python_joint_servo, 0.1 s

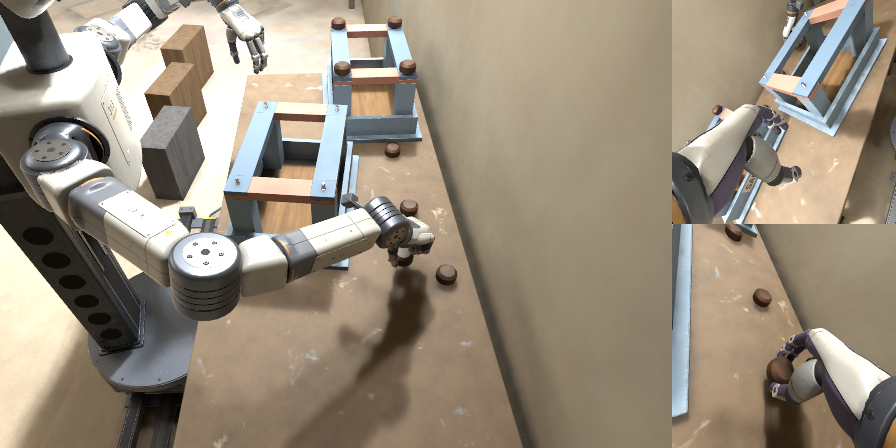R joints 86 53 -99 74 100 -41 -15, 669 -320 49, 0 0 -100, 85 52 0, 39, tips 15 20 125, 24 73 126, 6 74 125, -10 40 61, -21 40 55. L joints 57 75 -31 126 100 -80 -1, 419 260 242, 0 0 -100, -65 76 0, 63, tips 15 -8 124, 24 -86 126, 6 -86 126, -10 -40 66, -21 -39 60. Torso joints 549. Camera 380 -898 821, 16 67 -73, 97 -24 -1
right.servo_j([1.505, 0.924, -1.731, 1.300, 1.747, -0.723, -0.259])
right.gripper.move(0.039)
right.move_thumb(0.015, 0.020, 0.125)
right.move_index(0.024, 0.073, 0.126)
right.move_middle(0.006, 0.074, 0.125)
right.move_ring(-0.010, 0.040, 0.061)
right.move_little(-0.021, 0.040, 0.055)
left.servo_j([0.997, 1.309, -0.539, 2.198, 1.747, -1.390, -0.013])
left.gripper.move(0.063)
left.move_thumb(0.015, -0.008, 0.124)
left.move_index(0.024, -0.086, 0.126)
left.move_middle(0.006, -0.086, 0.126)
left.move_ring(-0.010, -0.040, 0.066)
left.move_little(-0.021, -0.039, 0.060)
torso.move(0.549)

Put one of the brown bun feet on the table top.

right.servo_j([1.560, 0.911, -1.694, 1.350, 1.757, -0.810, -0.274])
right.gripper.move(0.024)
right.move_thumb(0.015, 0.034, 0.122)
right.move_index(0.023, 0.066, 0.124)
right.move_middle(0.006, 0.067, 0.123)
right.move_ring(-0.010, 0.041, 0.058)
right.move_little(-0.021, 0.040, 0.054)
left.servo_j([0.996, 1.310, -0.539, 2.198, 1.747, -1.389, -0.014])
left.move_index(0.024, -0.085, 0.126)
left.move_middle(0.006, -0.085, 0.126)
left.move_little(-0.022, -0.039, 0.060)
